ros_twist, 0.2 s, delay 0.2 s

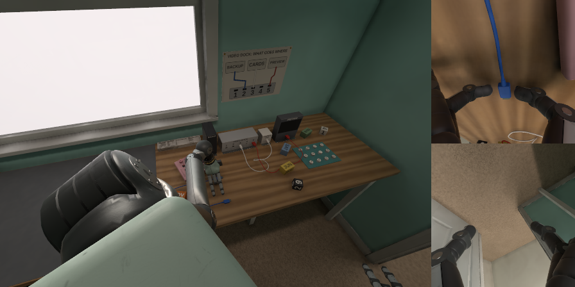R 466 -224 899, 35 -8 -93, 74 64 22, 85, tips 0 -52 145, 23 102 129, 0 50 147, -23 102 129. L 459 469 768, 18 -21 -96, 60 80 -6, 29, tips 0 24 129, 23 -101 131, 0 -22 131, -23 -103 129. Base. Head 50 44. Camera 106 64 1554, 46 55 -70, 77 -64 0

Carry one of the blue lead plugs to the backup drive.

right_twist: {linear: {x: 0.000, y: 0.000, z: 0.000}, angular: {x: 0.00, y: 0.00, z: 0.00}}
right_gripper: {position: 0.085}
right_thumb: {thumb_x: 0.000, thumb_y: 0.000, thumb_z: 0.000}
right_index: {index_x: 0.000, index_y: 0.000, index_z: 0.000}
right_middle: {middle_x: 0.000, middle_y: 0.000, middle_z: 0.000}
right_ring: {ring_x: 0.000, ring_y: 0.000, ring_z: 0.000}
left_twist: {linear: {x: -0.001, y: -0.002, z: -0.006}, angular: {x: 0.00, y: 0.00, z: 0.00}}
left_gripper: {position: 0.029}
left_thumb: {thumb_x: 0.000, thumb_y: 0.000, thumb_z: 0.000}
left_index: {index_x: 0.000, index_y: 0.000, index_z: 0.000}
left_middle: {middle_x: 0.000, middle_y: 0.000, middle_z: 0.000}
left_ring: {ring_x: 0.000, ring_y: 0.000, ring_z: 0.000}
cmd_vel: {linear: {x: 0.000, y: 0.000}, angular: {z: 0.00}}
head: {pan: 0.00, tilt: 0.00}
